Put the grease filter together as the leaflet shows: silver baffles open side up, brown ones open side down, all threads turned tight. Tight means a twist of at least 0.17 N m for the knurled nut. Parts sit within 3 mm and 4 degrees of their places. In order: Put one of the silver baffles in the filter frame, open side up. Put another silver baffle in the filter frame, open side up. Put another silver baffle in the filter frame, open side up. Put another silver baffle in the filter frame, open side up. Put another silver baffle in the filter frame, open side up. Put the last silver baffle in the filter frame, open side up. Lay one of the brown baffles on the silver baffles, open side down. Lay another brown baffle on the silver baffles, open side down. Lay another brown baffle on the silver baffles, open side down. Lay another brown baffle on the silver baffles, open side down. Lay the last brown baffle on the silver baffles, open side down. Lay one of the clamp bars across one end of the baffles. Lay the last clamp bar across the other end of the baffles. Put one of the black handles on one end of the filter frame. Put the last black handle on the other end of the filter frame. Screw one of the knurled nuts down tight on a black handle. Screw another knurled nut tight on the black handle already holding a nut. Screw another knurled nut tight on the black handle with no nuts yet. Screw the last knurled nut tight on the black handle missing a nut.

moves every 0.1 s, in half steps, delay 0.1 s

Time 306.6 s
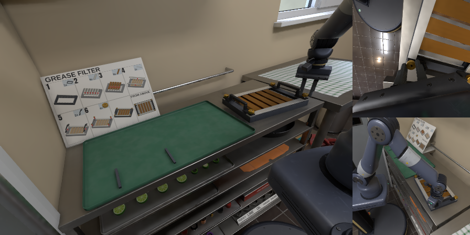C532 R638594421500600501423500564024e618478362

hold
R500504500501546499500
R499504499500592500500
R499504499500608500500
R499504499500612500500
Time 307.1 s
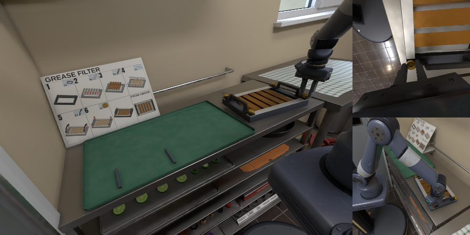C532 R638594420500600501457499590024e618478362

R499504499500612500500
R499504499500612500500
R499504499501610501500
R500504500501612501500
R500504500500612500500
